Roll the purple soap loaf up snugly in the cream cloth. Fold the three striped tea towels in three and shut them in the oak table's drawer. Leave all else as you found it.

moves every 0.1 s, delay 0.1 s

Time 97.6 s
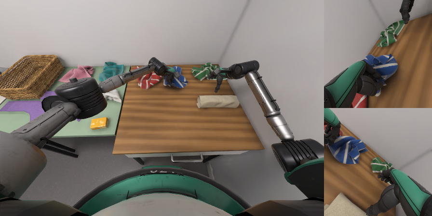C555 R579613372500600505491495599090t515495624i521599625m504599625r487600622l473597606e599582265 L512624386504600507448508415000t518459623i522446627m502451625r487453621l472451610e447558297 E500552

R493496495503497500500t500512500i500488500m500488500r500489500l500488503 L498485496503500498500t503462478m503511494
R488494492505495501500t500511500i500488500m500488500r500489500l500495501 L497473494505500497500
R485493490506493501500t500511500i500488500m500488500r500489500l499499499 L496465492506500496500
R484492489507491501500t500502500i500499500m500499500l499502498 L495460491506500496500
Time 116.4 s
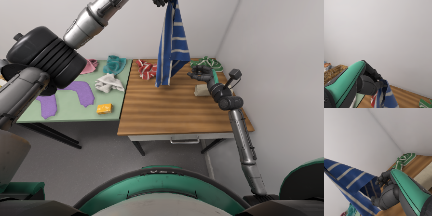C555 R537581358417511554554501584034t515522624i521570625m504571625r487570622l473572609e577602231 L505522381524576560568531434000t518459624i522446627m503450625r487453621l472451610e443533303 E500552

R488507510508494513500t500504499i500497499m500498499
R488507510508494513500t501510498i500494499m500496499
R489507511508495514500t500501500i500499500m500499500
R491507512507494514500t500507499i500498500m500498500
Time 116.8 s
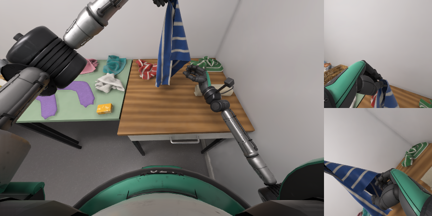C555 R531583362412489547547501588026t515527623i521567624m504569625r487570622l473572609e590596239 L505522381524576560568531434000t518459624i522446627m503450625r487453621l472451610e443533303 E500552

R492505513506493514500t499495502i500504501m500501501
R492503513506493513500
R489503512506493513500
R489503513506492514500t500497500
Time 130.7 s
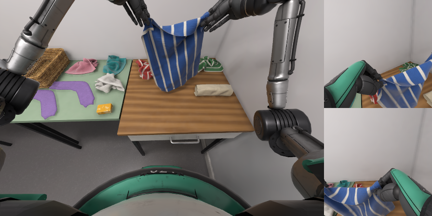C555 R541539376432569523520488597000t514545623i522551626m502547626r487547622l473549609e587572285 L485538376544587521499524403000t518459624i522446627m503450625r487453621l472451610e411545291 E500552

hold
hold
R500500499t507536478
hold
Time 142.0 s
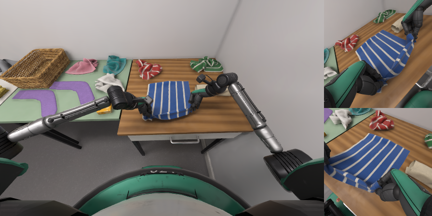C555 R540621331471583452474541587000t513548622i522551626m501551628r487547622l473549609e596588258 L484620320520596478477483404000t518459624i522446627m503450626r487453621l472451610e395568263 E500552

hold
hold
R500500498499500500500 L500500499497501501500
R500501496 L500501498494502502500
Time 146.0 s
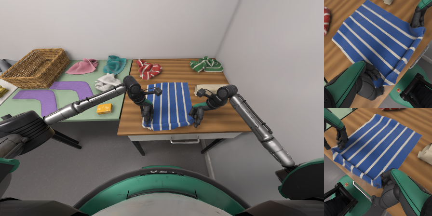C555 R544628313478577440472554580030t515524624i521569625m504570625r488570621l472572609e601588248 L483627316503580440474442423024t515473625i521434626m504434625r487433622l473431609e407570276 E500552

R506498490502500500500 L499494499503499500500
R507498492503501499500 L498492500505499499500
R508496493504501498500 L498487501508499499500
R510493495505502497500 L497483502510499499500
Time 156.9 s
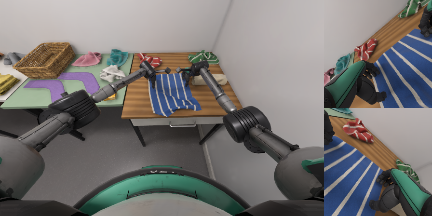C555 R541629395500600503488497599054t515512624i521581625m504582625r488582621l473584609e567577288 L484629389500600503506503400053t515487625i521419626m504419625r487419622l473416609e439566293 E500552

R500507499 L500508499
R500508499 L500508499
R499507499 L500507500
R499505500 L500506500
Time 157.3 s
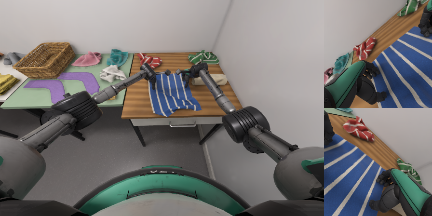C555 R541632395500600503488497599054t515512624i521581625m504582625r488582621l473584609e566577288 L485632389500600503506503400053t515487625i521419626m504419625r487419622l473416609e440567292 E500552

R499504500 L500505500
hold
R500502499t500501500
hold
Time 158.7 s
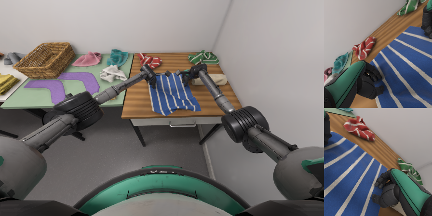C555 R541633395500600503488497599021t515528625i521564625m504565625r488564621l473567609e566577288 L485634389500600503506503400019t515471625i521437626m504437626r487436622l472434609e442568293 E500552

Rt501507498i499497499m500499499r500495500l500495500 Lt501490497i500507498m500504499
Rt500501500i500501500m499500500r500499500l500499500 Lt501490498
Rt500504500i500499500m500499500r500498500l500498500
Rt500506499i500497500m500498500 Lr500501500
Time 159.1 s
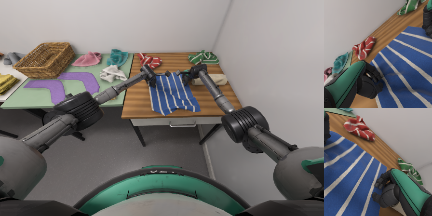C555 R541634395500600503488497599016t515532624i521562625m504563625r487560622l473563609e566577288 L484634389500600503506503400005t516462622i521443624m504441625r487443622l472442609e442568292 E500552

Rt501508498i500496499r500498500l500497500 Lt500501500r500502500l500501500
Rt500499500i500501500m500500501r500501500l500501500 Lt500503501i500500501l500502500
Rt500494502r500504500l500504500 Lt499504501i500499501
Rt499492502i500503501 Lt499504501
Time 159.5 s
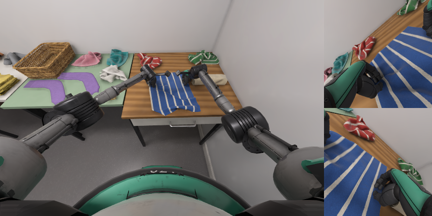C555 R541634395500600503488497599010t516536623i521561624m504562625r487559622l473561609e566577288 L485634389500600503506503400005t516462623i521444624m504441624r487445622l472443609e442568292 E500552

Rt499493502 Lr500501500
Lt500502501m500500501
Rm500499499r500499500l500499500 Lt500502501
Rt500504500i500495500m500494499r500495500l500494500 L500501500t501491498i499505499m500503500
R500503499t500505500 Lt503477491i499512496m500507497r500501500l500501500
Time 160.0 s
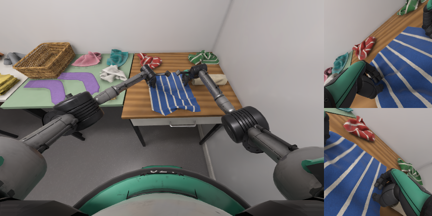C555 R541633395500600503488497599016t515531625i521563625m504562625r487562622l473564609e566577288 L485634389500600503506503400009t515466624i521443625m504441625r487446622l472444609e442568292 E500552

Rt500506500i500495500r500495500l500494500 Lt505464482i499519492m501511495
R500503500t500505500i500495500m500496500r500495500l500494500 L500501500t504468481i499519491m501510495r500502500l500502500
Rt500505500i500495500m500496501r500495500l500494500 Lt504468482
Rt500505500i500495500m500496501r500495500l500494500 Li494518492m500509497r500502500l500502500
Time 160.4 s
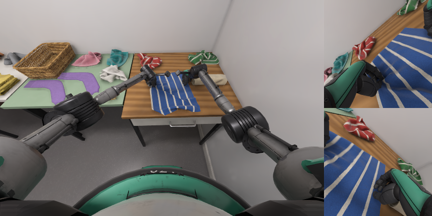C555 R541633395500600503488497599004t515537625i521556626m504556625r487556622l473556610e566577288 L484634389500600503506503400000t515455621i524446624m505446623r487447622l472445609e442568293 E500552

Rt500506500i500494500m500495500r500495500l500494500 Li497520491m500509497r500502500l500502500
Rt500506500i500495500m500494500r500495500 Li498522490r500502500l500502500
Rt500506500i500494499m500494500r500495500 Lt507471483m501510496r500502500l500502500
Rt501505499i500497499m500499499 Li499523489
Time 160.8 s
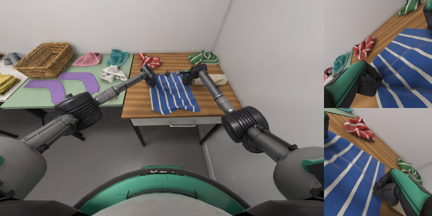C555 R541633395500600503488497599000t514541625i521551626m504550626r487550622l473550610e566577288 L485634389500600504506504400000t513455621i520445625m504446624r487450622l472448609e442568293 E500552

Rt503520492i499488495m500495497
Rt505537482i497479490m501490494 Lt507470483r500501500l501501500
Rt507544474i496474486m501486493 Lm500511495
Rt507541476i495475487
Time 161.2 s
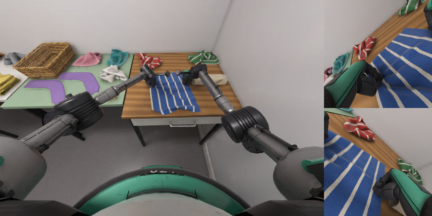C555 R541634395500600503488497599000t514548624i523550626m504548625r487547622l473549610e566577288 L484634389500600504506504400000t514454621i522446625m504446625r487451622l472449609e442568293 E500552

Lt506470482i497523489m501512495r500501500l500501500
R500500500 Li497524489
R500497500499500500500 Ll500501500
R500495501498500500500 L501502500t506469481r500501500
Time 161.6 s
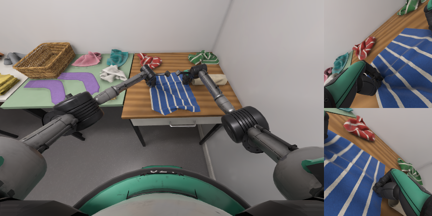C555 R541634395500600503488497599000t514549623i523550626m505548625r487547622l473549610e566577288 L484634389500600504506504400000t514454621i522447626m505446625r487452622l472450609e442568293 E500552

R500493501 Lm500512494l500501500
R500493501498500500500
R500493501
R500494501
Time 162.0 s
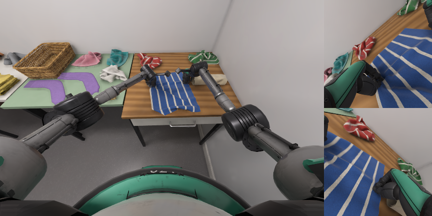C555 R541631395500600500488500599000t514549623i523550626m505548625r487547622l473549610e565576289 L485634389500600504506504400000t513454621i522447626m503446625r487453622l472451609e442568293 E500552

Rt501494501i498500500m499503500r500504500l500504500 Li497523488
R500500500
hold
Rt501501498i500496498m499501500
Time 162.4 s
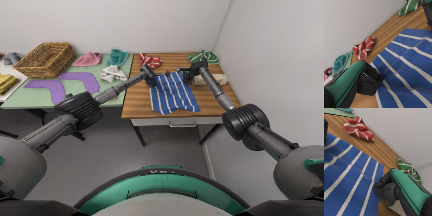C555 R541630395500600500488500599000t514545624i521553626m504549625r487550622l473553610e565576289 L485634389500600504506504400000t513454621i521447626m503446625r487453622l472451609e442568292 E500552

Rt501505497i500495498
Rt500495500i501505501m499510502r499509501l498508501
Rt500475502i501521502m499524503r499522502l497518502
Rt500466502i501529501m498535503r499533500l499526501
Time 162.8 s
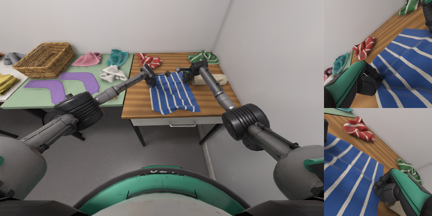C555 R541630395500600500488500599000t514544623i522554626m503554626r487555622l472557610e565575289 L485634389500600504506504400000t513454621i521447626m503446625r487453622l472451609e442568292 E500552

Rt500468500i499525499m501523499r501525499l500522500
Ri499517498m501515498l500515499
Rm501506498r501505499l502510498
hold
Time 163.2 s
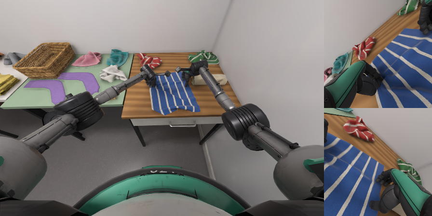C555 R541630395500600500488500599059t514509624i522584626m503583626r487584622l471584611e565575289 L485634389500600504506504400000t513454621i521447626m503446625r487453622l472451609e442568292 E500552

Rm500502500l501505498
Rt501500501i499500500m501500500l500503499
hold
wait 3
R498500504500498500500
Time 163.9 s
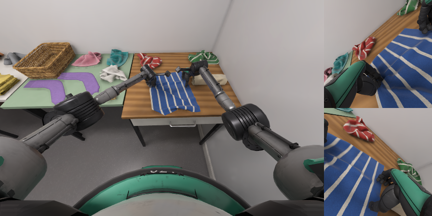C555 R541630395500600500488500599063t515508625i521586626m504585626r487586622l473586610e565575289 L485634389500600504506504400000t513454621i521447626m503446625r487453622l472451609e442568292 E500552

R497500507500496500500
R495500510500495500500
R496500510500495500500
R495500510500495500500
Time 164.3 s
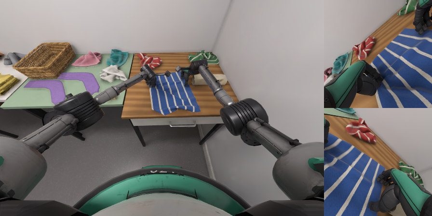C555 R539630398500600500483500599062t515508625i521586626m504585626r487586622l473586610e563572292 L485634389500600504506504400000t513454621i521447626m503446625r487453622l472451609e442568292 E500552

R496501508500496500500
R497500505
R499500502
hold
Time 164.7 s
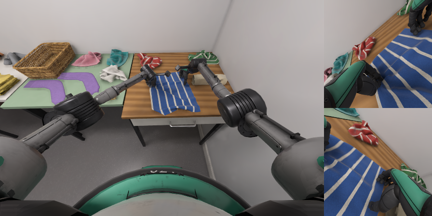C555 R538630400500600500478500598062t515508625i521586626m504585626r487586622l473586610e559566296 L485634389500600504506504400000t513454621i521447626m503446625r487453622l472451609e442568292 E500552

hold
R500503500
R500507500
R500509500
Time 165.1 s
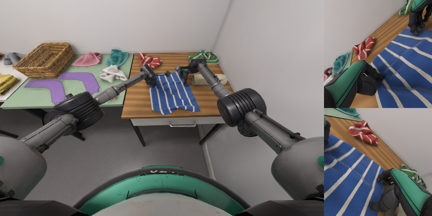C555 R538631400500600500478500598062t515508625i521586626m504585626r487586622l473586610e559566296 L485634389500600504506504400000t513454621i521447626m503446625r487453622l472451609e442568292 E500552

R500508500
hold
Rt500501500i500501500m500499500r500499500
Rt501510499i500496499m500497499r500495500l499497499
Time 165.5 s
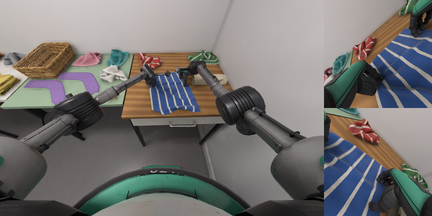C555 R538634400500600500478500598063t515508625i521586626m504585625r487586622l473586610e558565297 L485634389500600504506504400000t513454621i521447626m503446625r487453622l472451609e442568293 E500552

Rt501519498i500492499m500495499
Rt501524497i500488499m500493499r500496500l499496499
Rt501519497i500489499m500491499r500494500l500495499
R500501501i500491499m500491500r500491500l500492500
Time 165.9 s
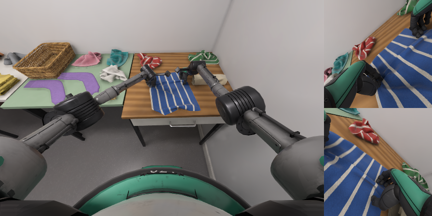C555 R538634400500600500478500598036t516527623i521576625m504579624r487581622l472582609e558565297 L485634389500600504506504400000t513454621i521447626m503446625r487453622l472451609e442568293 E500552

Ri500493499m500492500r500490500l500490500
Rt500499501i500496500m500494500r500492500l500492500
Rt499497501m500496500r500494500l500494500
Rt499496502i500500501r500495500l500496500
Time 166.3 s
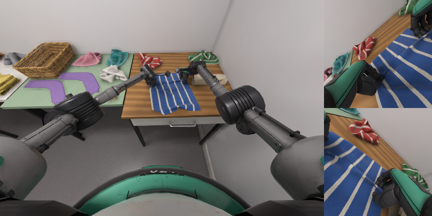C555 R538634401500600500478500598022t516532622i521568624m504570624r487570622l473571609e557564297 L485634389500600504506504400000t513454621i521447626m503446625r487453622l472451609e442568292 E500552

Rt499496502r500496500l500497500
Rt500496502m500499501l500497500
Rt500498501m500498501r500497500l500497500
Rl500497500
Ri500499500m500498500r500498500
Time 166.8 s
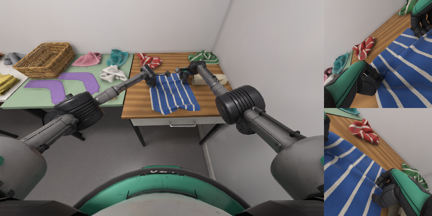C555 R538634401500600500478500598024t516529624i521569625m504568625r487564622l473566609e557564297 L485634389500600504506504400000t513454621i521447626m503446625r487453622l472451609e442568293 E500552

Rr500498500l500498500
Rt500498500
Rt500503500i500497500m500498500
Rt501514496i500492498m500495499
R500502500t502526490i499486496m500492497
Rt503530487i499483495m500490497r500498500l500498500
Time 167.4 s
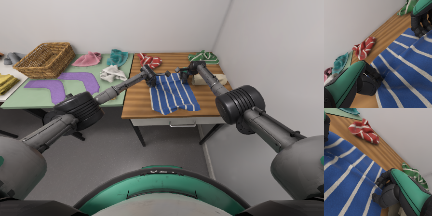C555 R538634401500600500478500598017t516532623i521565625m504565625r487562622l473564609e557564297 L485634389500600504506504400000t513454621i521447626m503446625r487453622l472451609e442568293 E500552

Rt502520490r500497500l500497500
Rt502515493m500494499
Rt502517492i500487496m500493498r500497500l500497500
Rt502518491i500486495m500493498r500497500l500497500
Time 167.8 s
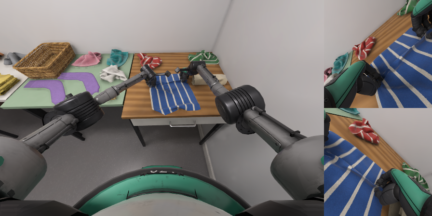C555 R538634401500600500478500598000t516546619i520559624m504558624r487559622l473561609e557564297 L485634389500600504506504400000t513454621i521447626m503446625r487453622l472451609e442568293 E500552

Rm501492498r500497500l500497500
Rt502519490i499485494r500497500l500497500
Rm501493497
Rt502520490i499484494r500498500l500498500
Rm500493497
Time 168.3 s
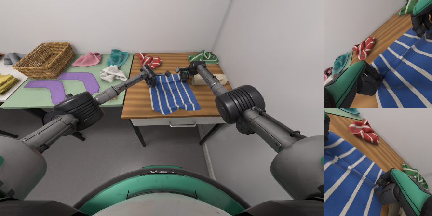C555 R538634401500600500478500598000t517546620i520559624m505556624r487555622l473557609e557564297 L485634389500600504506504400000t513454621i521447626m503446625r487453622l472451609e442568293 E500552

hold
Ri501483494m500492497r500499500l500499500
Rt502521490
Rt502521489r500499500l500499500
Rt501521489i498482493m501493497r500498500l500498500
Rt501522488
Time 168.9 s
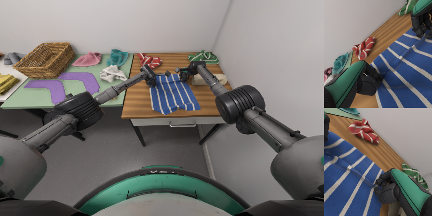C555 R538634401500600500478500598000t518547620i523559625m504553623r487553622l473555609e557564297 L485634389500600504506504400000t513454621i521447626m503446625r487453622l472451609e442568293 E500552

R500498499 L500498499
R501494498i498481492l500499500 L499494499e494496501
R501488498500501500500m500493497 L499488499
R501483497 L500483498
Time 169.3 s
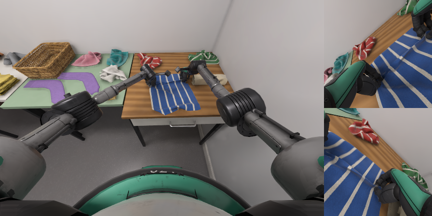C555 R538632400500600500478500598000t518547620i522559625m504553624r487552622l473554609e559566296 L484633388500600503506503400000t513454621i521447626m503446625r487453622l472451609e441567292 E500552

R501482496500502500500r500499500 L500482497
R501481496i498480492 L499481498
R501479495500502500500 L499479498
R501477493 L500476497500501500500
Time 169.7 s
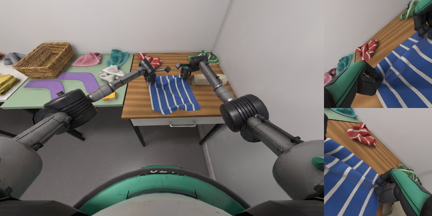C555 R539625399500600500481500598000t518547620i523559625m504552624r487551622l473553609e563570294 L484625388500600503506503400000t513454621i521447626m503446625r487453622l472451609e437566293 E500552

R501473491501502500500t501522488l500499500 L500473496
R501470490502502500500 L499470495501502500500
R501468488502502501500 L499468495
R501468488501502501500t501522488m501494497 L499468494500502500500e487489502
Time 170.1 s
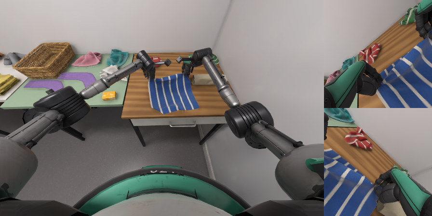C555 R539614395500600502484498599000t519548621i524559626m504551623r487551622l473552609e567574290 L484614386500600505505505400000t513454621i521447626m503446625r487453622l472451609e432564293 E500552

R501468489501502500500r500499500 L499468495500502500500e489487503
R501469489501502500500 L499468495
R501468489501502500500 L499467495501502500500
R501467489501502501500 L500467494501502500500
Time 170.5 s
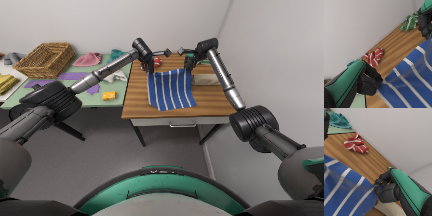C555 R540601391500600505487495599000t519548621i524559626m505551624r487550622l473552609e571576288 L484601384500600505503505400000t513454621i521447626m503446625r487453622l472451609e428559294 E500552

R501465489502502500500 L499466494501502500500
R500463489502501500500 L500464494502502500500
R500463490502501500500e508494503 L499463494502502500500
R501463490502501500500 L499463494502502500500
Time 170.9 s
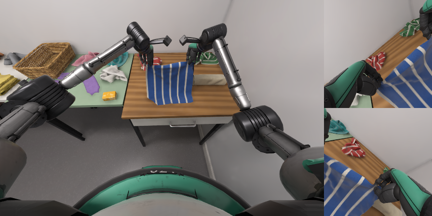C555 R540586386499600508489492599000t519548621i524559626m505551624r487550622l473552609e574575288 L484587382500600508499508400000t513454621i521447626m503446625r487453622l472451609e424556294 E500552

R501463490502501500500 L500463494502502500500e493485503
R500462490502501501500 L500462494503502500500
R500462490502501501500 L499463494503502500500
R501464490502501500500 L499465494502502500500
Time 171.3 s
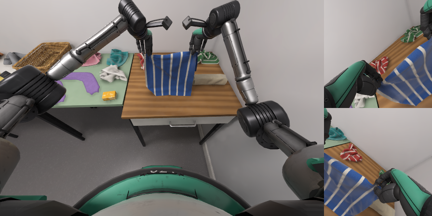C555 R540571383499599511491489599000t519548621i524559626m505551624r487550622l473552609e576572290 L484571380500599511497511401000t513454621i521448626m503446625r487453622l472451609e422550295 E500552

R501470491502501500500 L500470495502502500500
R501479493 L500478497
R500489497501500500500 L500488498
hold
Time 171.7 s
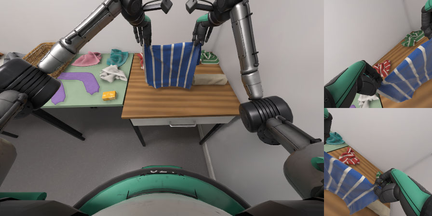C555 R541560380499599514492486599000t519548621i524559626m505551624r487550622l473552609e576568292 L484560378501599514495514401000t513454621i521448626m503446625r487453622l472451609e421546296 E500552

R500500500
hold
hold
hold
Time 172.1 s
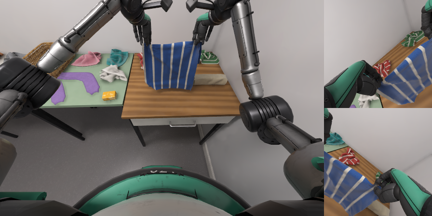C555 R541559380499599514492486599000t519548621i524559626m505551624r487550622l473552609e576568292 L484560378501599514495514401000t513454621i521448626m503446625r487453622l472451609e421545296 E500552

hold
hold
hold
hold
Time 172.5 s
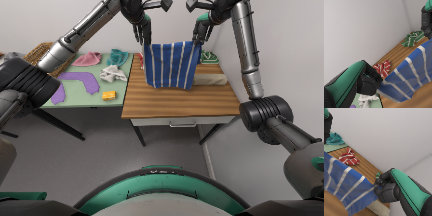C555 R541559380499599514492486599000t519548621i524559626m505551624r487550622l473552609e576568292 L484560378501599514495514401000t513454621i521448626m503446625r487453622l472451609e421545296 E500552

hold
hold
hold
hold
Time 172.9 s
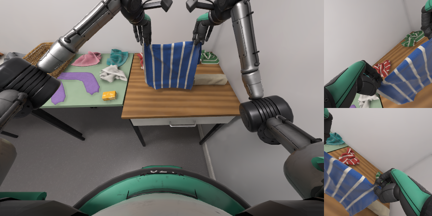C555 R541559380499599514492486599000t519548621i524559626m505551624r487550622l473552609e576568292 L484560378501599514495514401000t513454621i521448626m503446625r487453622l472451609e421545296 E500552

hold
hold
hold
hold
